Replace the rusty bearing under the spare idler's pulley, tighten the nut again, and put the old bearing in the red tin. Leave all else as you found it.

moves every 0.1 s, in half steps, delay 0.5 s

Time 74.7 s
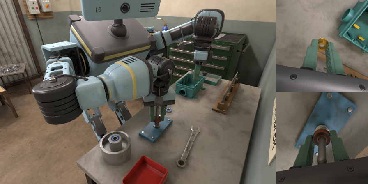C530 R517603376500600501404500472030e452554336 L564578417500600500531500595016e592530489

R500500500500428500500e503502501
R500500500500456500500
hold
hold
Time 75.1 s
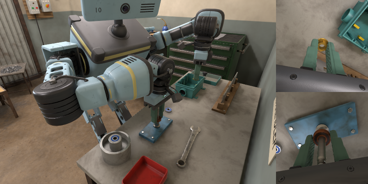C530 R517601376500600501448500415030e452554336 L564578417500600500531500595016e592530489

hold
R500482500
R500458500
R500434500
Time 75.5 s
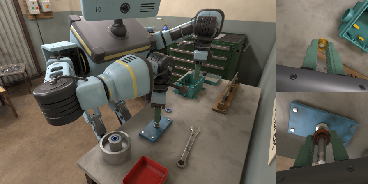C530 R517601376500600500489500401030e452554336 L564578417500600500531500595016e592530489

R501420497
R497416482500504500500
R491428458498512501500
R483460425498520501500e459478489
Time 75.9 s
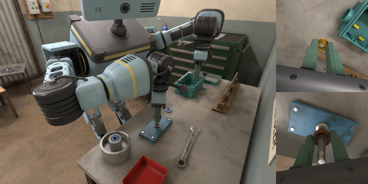C530 R517598376500600500489500401030e452553336 L564578417500600500531500595016e592530489

R478490407500524500500e447496483
R476500397500526500500e445508482
R473502396500528500500e453512485
R474500398498528501500e454506489
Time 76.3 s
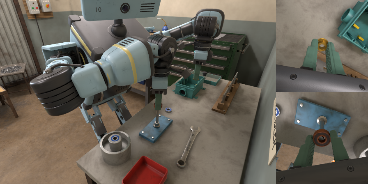C530 R517582373500600500487500401030e450545337 L564578417500600500531500595016e592530489

R474500398498528501500e462502492
R476500397498528501500e467502494
R476506402498526501500
R480528417498522501500
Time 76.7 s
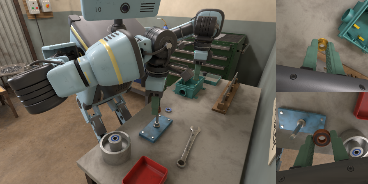C530 R512579353500600501469501405030e439546333 L564578417500600500531500595016e592530489

R485550439500516500500
R492554466499508498500
R498544490
R501524502
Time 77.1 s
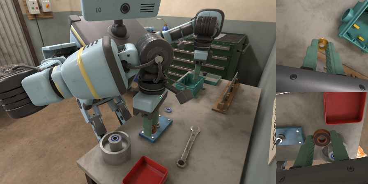C530 R506579331500600500449500414030e432546332 L564578417500600500531500595016e592530489

hold
hold
R497520503
R496542506
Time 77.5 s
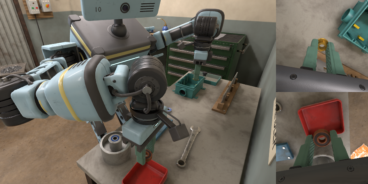C530 R504589320500600500441500419030e429552331 L564578417500600500531500595016e592530489

R496562506e492524497
R497572503e490526498
R497570503e495526498
R499556503500500500500
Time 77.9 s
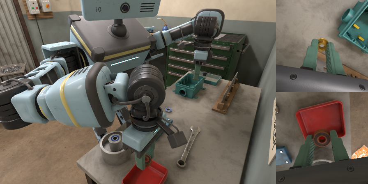C530 R504591320501600500441500419030e429553330 L564578417500600500531500595016e592530489

R498540501
R500528500
R500514500
hold
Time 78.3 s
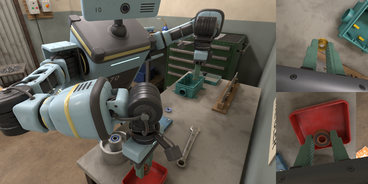C530 R503605321500600500441500419030e427559330 L564578417500600500531500595016e592530489

hold
R500504500500500500511
hold
hold
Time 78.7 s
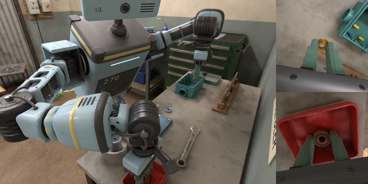C530 R503613321500600500441500419030e426562330 L564578417500600500531500595016e592530489

hold
R500490500 L510500504
R500472500 L529500512
R502446499 L541500515
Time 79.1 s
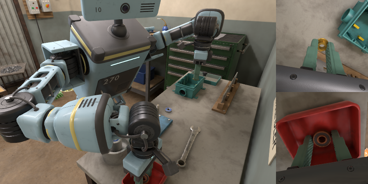C530 R503613321500600500441500419041e426562330 L564578417500600500531500595016e592530489

R502424499 L542500517
R502412499e510456502 L531500513
R501410502 L516500506
R505414513
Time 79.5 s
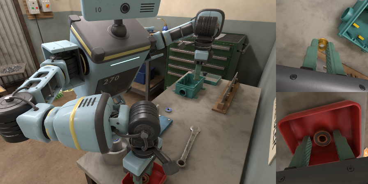C530 R503610321500600500441500419041e426561330 L567578418500600500531500595016e593531491

R513420531
R522440558501502502514
R531468583e532478508
R537488597500500500500e534480509
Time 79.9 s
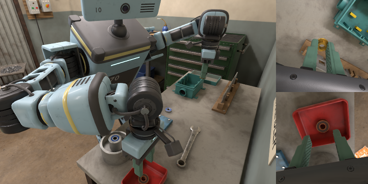C530 R503593321500600500441500419041e428553330 L574578421500600500531500595016e594533495

R538496601
R538500601
R538500601
R538500601
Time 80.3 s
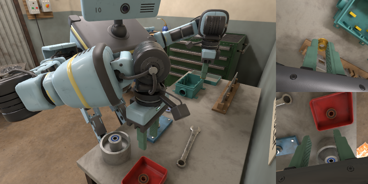C530 R507580331500600500441500420049e432548331 L574578421500600500531500595016e594533495

R538500601e560486524
R538500601e563482530
R538500601502500499500e564484534
R538500601
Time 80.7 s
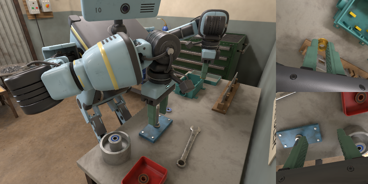C530 R516579355500600499441499419055e445545335 L574578421500600500531500595016e594533495

R538500599
R537508597
R536518596e565496551
R528542577e549508538
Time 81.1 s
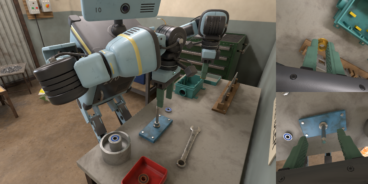C530 R524579377500600500441500419055e458541341 L574578421500600500531500595016e594533495

R516574543e528532514
R506582515e516542502
R501564502e504536494
R498540501e500522494
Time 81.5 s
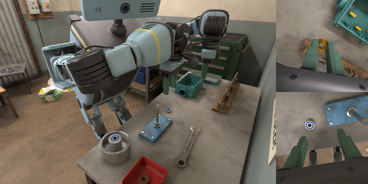C530 R533581399500600500441500419055e473540351 L574578421500600500531500595016e594533495

hold
R500502500
hold
hold
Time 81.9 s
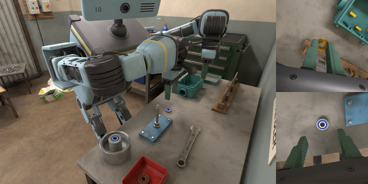C530 R535596404500600500441500420055e478547353 L574578421500600500531500595016e594533495

R498514501500500500491
R496530502
R496546502
R498554501
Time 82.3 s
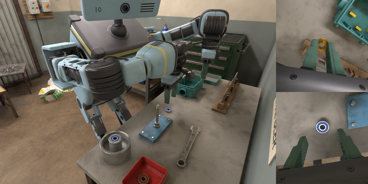C530 R535598405500600500441500420055e478548353 L574578421500600500531500595016e594533495

R498548501
R498534501
R498524501500498500500
R500518500
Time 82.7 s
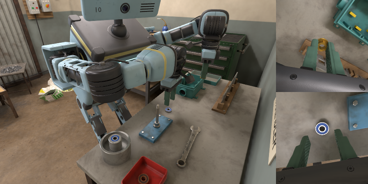C530 R534604405500600500441500419046e478552352 L574578421500600500531500595016e594533495

R500512500
hold
R500500500
hold
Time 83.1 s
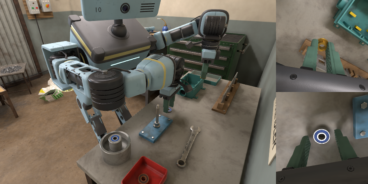C530 R534613405500600500441500419046e478556352 L574578421500600500531500595016e594533495

R500500500500500500460
R500500500500500500460
R500500500500500500460
hold
R500496500
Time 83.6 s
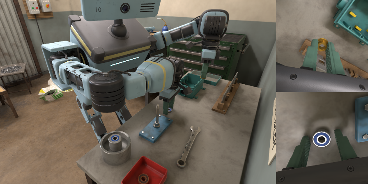C530 R534614405500600500441500419046e478557352 L574578421500600500531500595016e594533495

R500482500e501484502
R500464500e498472501
R500442500
R502426499
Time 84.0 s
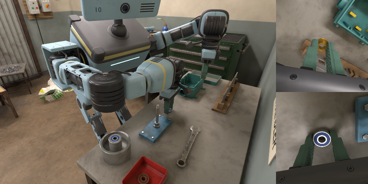C530 R534614405500600500441500419031e478557352 L574578421500600500531500595016e594533495

R502420499
R500420500
R497420493e491454504
R490424482
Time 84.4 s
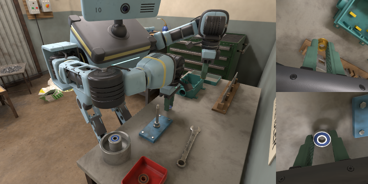C530 R534607405500600500441500419031e478552352 L574578421500600500531500595016e594533495

R478438459
R465458439
R457478423
R454494417e430504452
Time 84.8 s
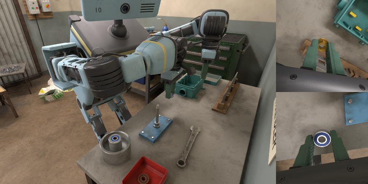C530 R534589404500600500441500419031e477543353 L574578421500600500531500595016e594533495

R454500417e429506456
R457502425e434510463
R469510448
R484516472
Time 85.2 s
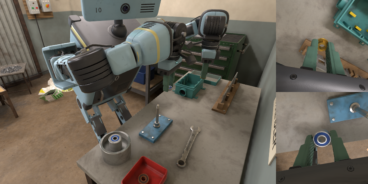C530 R527579392500600500441500419031e467540346 L574578421500600500531500595016e594533495

R496512491
hold
R500500500
hold
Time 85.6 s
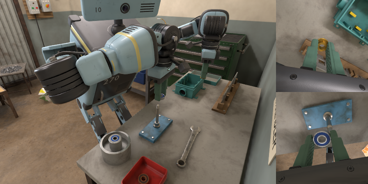C530 R518580377500600501441501419031e453542338 L574578421500600500531500595016e594533495

R500502500
R500512500
R498524501
R498528501
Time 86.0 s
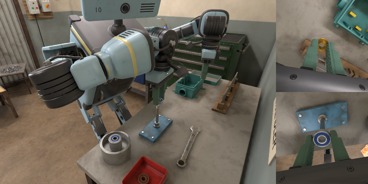C530 R517582376500600500441500419031e452543338 L574578421500600500531500595016e594533495

R500528500
R500528500
R500536500
R500548500
R500560500e498528494
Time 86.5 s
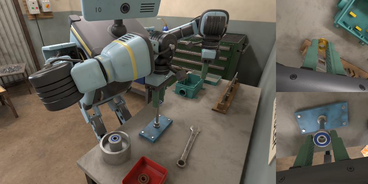C530 R517586376500600500441500419031e452546337 L574578421500600500531500595016e594533495

R500566500e498528496 Le498496501
R500562500500504500500e498528496
R500548500500514500500
R500536500501526502500
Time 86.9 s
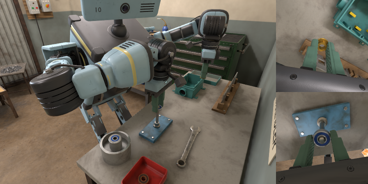C530 R517592376500600500441500419031e452549336 L574578421500600500531500595016e594533495

R500526500501534502500
R500520500500538500500
R498514501500538500500
R500512500500534500500
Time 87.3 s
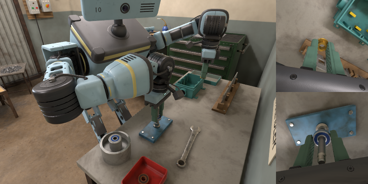C530 R517603376500600500438500422031e452554336 L574578421500600500531500595016e594532495

R500512500501520502500
R500512500501508502500
hold
hold
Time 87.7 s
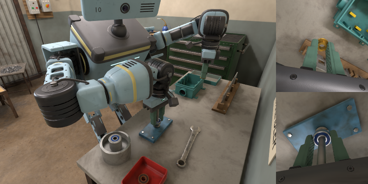C530 R517606376500600500419500441031e452556336 L574578421500600500531500595016e594532495

R500506500
R500502500500500500515
hold
hold
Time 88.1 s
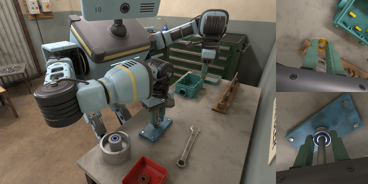C530 R517606376500600500414500448031e452556336 L574578421500600500531500595016e594532495

R500498500
R500496500
R500482500
R500462500e502472504
R500440500
R500426500
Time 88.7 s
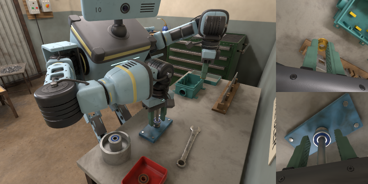C530 R517606376500600500414500448046e452556335 L574578421500600500531500595016e594532495

R500420500
R497420497501502502519
R477436482e472466496
R453458461500500500500
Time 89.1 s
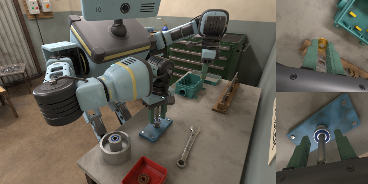C530 R517600376500600500414500448046e452551336 L574578421500600500531500595016e594532495

R436480447
R427494440
R423500437
R423500437e408510487
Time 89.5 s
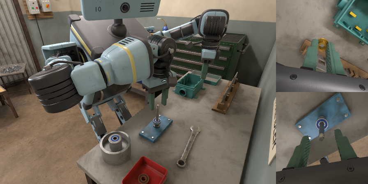C530 R516583375500600500414500449055e450543337 L574578421500600500531500595016e594532495

R424500439e408508493
R424504439
R434520446
R448536459
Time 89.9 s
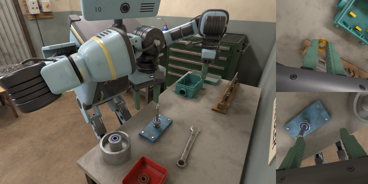C530 R502579363500600500414500449065e432545332 L574578421500600500531500595016e594532495

R473540477
R492536492
R500522500
hold
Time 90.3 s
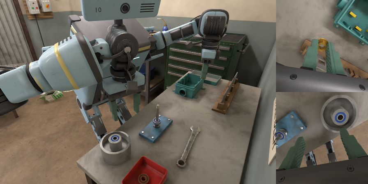C530 R485580350500600500414500449065e412549331 L574578421500600500531500595016e594532495

hold
hold
R499520503500500500490
R499540503
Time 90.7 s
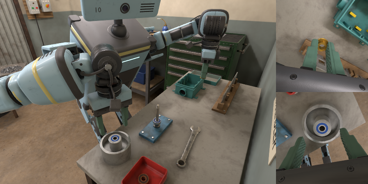C530 R480587346500600500414500449065e407552331 L574578421500600500531500595016e594532495

R498550501e489514500
R498550501
R498540501
R498528501
